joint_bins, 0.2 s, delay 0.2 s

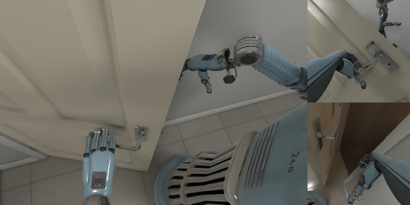R joints -17 29 -2 141 24 -87 29, 304 -225 1023, -31 17 -94, 94 -8 -32, 108, tips 16 23 126, 25 155 127, 7 155 127, -11 156 122, -28 156 103. L joints 24 65 -62 96 12 27 35, 440 123 1029, 31 -39 -87, -39 78 -49, 60, tips 16 -51 128, 25 -128 128, 6 -128 127, -11 -128 123, -28 -131 107. Torso joints 603. Camera 288 204 1664, 15 -41 -90, -88 -47 7

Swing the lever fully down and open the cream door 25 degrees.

128 128 128 128 128 128 128 255 128 128 128 128 128 128 128 128 128 128 128 128 128 128 128 113 149 137 138 134 140 124 255 128 132 127 128 125 128 128 126 128 128 128 128 128 128 128 128
